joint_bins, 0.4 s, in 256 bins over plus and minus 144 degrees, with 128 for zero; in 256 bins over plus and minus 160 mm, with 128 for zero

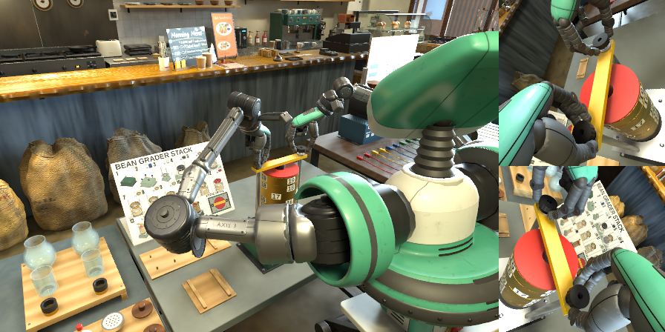R joints 103 37 -76 100 92 -70 9, 502 -5 366, 0 0 -100, 55 83 0, 26, tips 13 26 124, 24 67 125, 6 66 125, -10 41 64, -21 39 58. L joints 77 57 -43 117 84 -85 11, 468 157 366, 1 2 -100, -73 69 0, 25, tips 17 -26 125, 24 -65 125, 6 -67 125, -10 -41 64, -22 -39 58. Torso joints 235. Base. Camera -316 529 790, 82 -35 -45, -39 -92 1

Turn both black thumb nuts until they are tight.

135 122 121 132 112 113 177 28 126 123 129 128 131 129 128 130 129 128 128 129 128 128 128 130 118 128 111 145 115 86 28 129 135 130 128 126 128 128 127 128 128 128 129 128 128 128 129 128 128 128
